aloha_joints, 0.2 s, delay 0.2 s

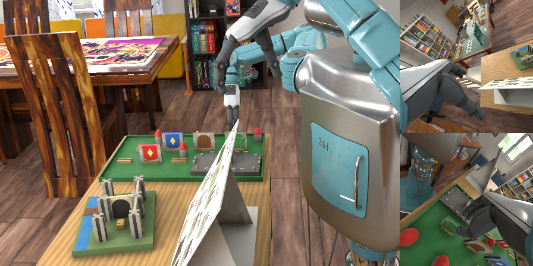R joints 91 140 -99 111 129 -75 -95, 129 -518 98, 0 0 -100, 56 83 0, 29, tips 15 25 124, 21 68 125, 4 69 125. L joints 132 24 -64 94 88 -115 69, 433 99 475, 0 0 -100, -100 0 0, 96, tips 15 12 123, 21 -106 124, 4 -106 125. Torso joints 280. Base. Camera 859 812 734, -38 -84 -40, -89 44 -8
[2.297, 0.417, -1.110, 1.644, 1.538, -2.008, 1.205, 1.00, 0.015, 0.012, 0.123, 0.021, -0.106, 0.124, 0.004, -0.106, 0.125, 1.582, 2.442, -1.721, 1.937, 2.258, -1.315, -1.666, 0.30, 0.015, 0.025, 0.124, 0.021, 0.068, 0.125, 0.004, 0.069, 0.125, 0.280, 0.000, 0.000, 0.000]

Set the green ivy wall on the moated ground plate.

[2.297, 0.418, -1.110, 1.644, 1.538, -2.008, 1.205, 1.00, 0.015, 0.012, 0.123, 0.021, -0.106, 0.124, 0.004, -0.106, 0.125, 1.612, 2.421, -1.813, 1.919, 2.225, -1.262, -1.700, 0.20, 0.015, 0.030, 0.124, 0.021, 0.064, 0.125, 0.004, 0.065, 0.125, 0.280, 0.000, 0.000, 0.000]
